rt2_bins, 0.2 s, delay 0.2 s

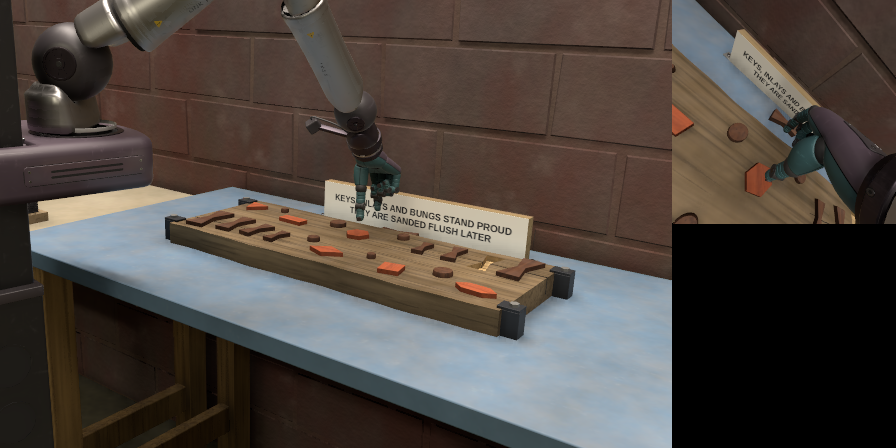R 603 -121 90, 0 0 -100, 95 32 0, 46, tips 15 5 127, 15 87 126, 6 43 74, -10 40 66, -22 39 59. Base. Camera -428 -1088 444, 67 69 -27, 72 -69 3

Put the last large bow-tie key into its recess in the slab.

0 139 129 127 129 125 127 177 128 135 128 128 122 128 128 128 128 128 128 128 128 128 128 128 128 128
